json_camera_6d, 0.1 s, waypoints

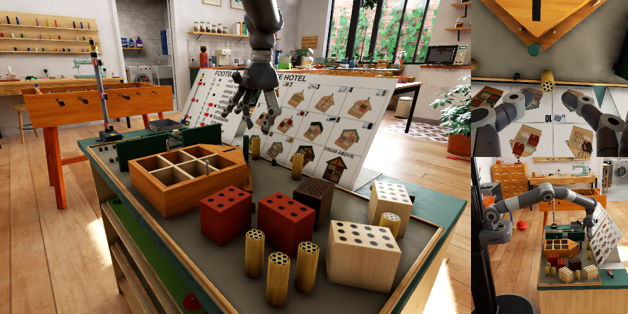R 65 -101 760, -3 92 39, -65 -31 69, 40, tips 0 -35 176, 30 121 160, 0 28 178, -30 125 157. Camera 309, 0 -93 -36
{"arm": {"position": [0.065, -0.101, 0.760], "rotation": [-0.756, 0.234, -0.611, -0.653, -0.315, 0.688], "gripper": 0.040, "thumb": [0.000, -0.035, 0.176], "index": [0.030, 0.121, 0.160], "middle": [0.000, 0.028, 0.178], "ring": [-0.030, 0.125, 0.157]}}

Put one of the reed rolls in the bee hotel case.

{"arm": {"position": [0.065, -0.101, 0.760], "rotation": [-0.756, 0.237, -0.610, -0.654, -0.315, 0.688], "gripper": 0.024, "thumb": [0.000, -0.031, 0.175], "index": [0.030, 0.122, 0.159], "middle": [0.000, 0.021, 0.176], "ring": [-0.030, 0.123, 0.159]}}
